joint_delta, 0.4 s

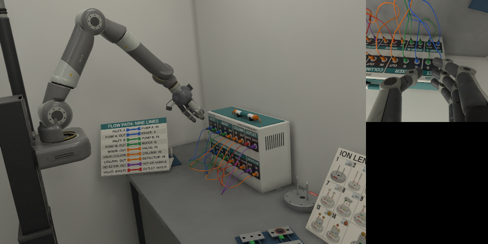R joints -4 25 6 110 -46 17 -47, 715 71 302, 57 -3 -82, 2 100 -3, 19, tips 0 -22 176, 30 22 178, 0 21 178, -30 22 178. Torso joints 961. Base. Camera 29 -1414 689, 36 90 -25, 91 -40 -11

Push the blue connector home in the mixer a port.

R376500336542443368645481t500507499i500494500m500495500r500495500 B500500500
